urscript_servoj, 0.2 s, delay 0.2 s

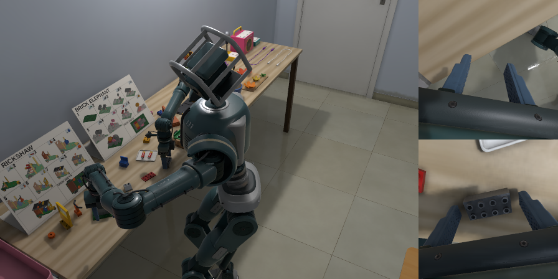R joints 59 70 -96 134 -123 73 -104, 268 -254 25, 0 0 -100, -12 -99 0, 86. L joints 93 46 -104 104 89 -79 -16, 448 204 130, -1 2 -100, -96 -27 0, 50. Torso joints 400. Base. Camera 36 1194 1194, 1 -81 -59, -100 0 -2
servoj([1.0285, 1.2293, -1.6772, 2.3460, -2.1522, 1.2780, -1.8072]) # right
rq_move(56) # right
servoj([1.6224, 0.8026, -1.8206, 1.8220, 1.5517, -1.3765, -0.2839]) # left
rq_move(140) # left
set_torso([0.400])
set_base([0.000, 0.000, 0.0000])

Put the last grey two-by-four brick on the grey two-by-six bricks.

servoj([1.0175, 1.2291, -1.6826, 2.3434, -2.1752, 1.2654, -1.8017]) # right
rq_move(149) # right
set_base([0.000, 0.000, 0.0004])
